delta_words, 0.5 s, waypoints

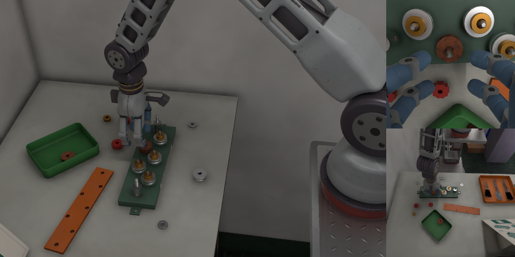R -156 897 978, 1 100 -1, -17 -1 -98, 40, tips 19 -28 147, 18 28 147, -18 27 147, -18 -27 147. Base. Camera 972, -1 67 74, 100 2 0

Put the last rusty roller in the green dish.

R down 35 away 1 tipaway 0 open 1t500500500i500500500m500500500r500499500 B500500500
